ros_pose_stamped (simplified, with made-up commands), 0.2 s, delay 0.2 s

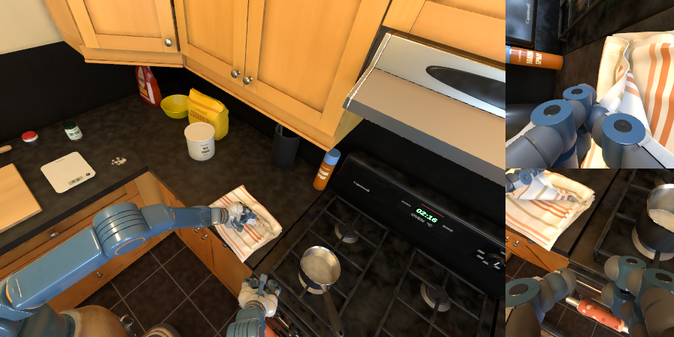R 530 -204 1072, 69 29 -67, 39 -92 0, 24, tips 0 -24 115, 15 23 118, -15 22 117. L 715 18 1020, 81 -36 -46, -53 -14 -84, 0, tips 0 1 115, 18 -3 117, -19 -5 118. Camera 296 -293 1870, 53 41 -74, 67 -74 8
right_pose: {position: {x: 0.5298, y: -0.2038, z: 1.0722}, orientation: {x: -0.896, y: -0.180, z: -0.399, w: 0.079}}
right_gripper: {position: 0.0239}
right_thumb: {thumb_x: 0.0000, thumb_y: -0.0241, thumb_z: 0.1155}
right_index: {index_x: 0.0153, index_y: 0.0226, index_z: 0.1175}
right_middle: {middle_x: -0.0152, middle_y: 0.0224, middle_z: 0.1173}
left_pose: {position: {x: 0.7153, y: 0.0177, z: 1.0203}, orientation: {x: -0.581, y: 0.625, z: -0.480, w: 0.204}}
left_gripper: {position: 0.0000}
left_thumb: {thumb_x: 0.0000, thumb_y: 0.0015, thumb_z: 0.1145}
left_index: {index_x: 0.0176, index_y: -0.0032, index_z: 0.1173}
left_middle: {middle_x: -0.0190, middle_y: -0.0045, middle_z: 0.1179}

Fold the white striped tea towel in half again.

right_pose: {position: {x: 0.5298, y: -0.2036, z: 1.0722}, orientation: {x: -0.896, y: -0.180, z: -0.399, w: 0.079}}
right_gripper: {position: 0.0244}
right_thumb: {thumb_x: 0.0000, thumb_y: -0.0250, thumb_z: 0.1160}
right_index: {index_x: 0.0153, index_y: 0.0222, index_z: 0.1176}
right_middle: {middle_x: -0.0153, middle_y: 0.0230, middle_z: 0.1174}
left_pose: {position: {x: 0.7066, y: 0.0138, z: 1.0175}, orientation: {x: -0.530, y: 0.664, z: -0.475, w: 0.230}}
left_thumb: {thumb_x: 0.0000, thumb_y: -0.0055, thumb_z: 0.1097}
left_index: {index_x: 0.0150, index_y: 0.0029, index_z: 0.1143}
left_middle: {middle_x: -0.0156, middle_y: 0.0018, middle_z: 0.1148}
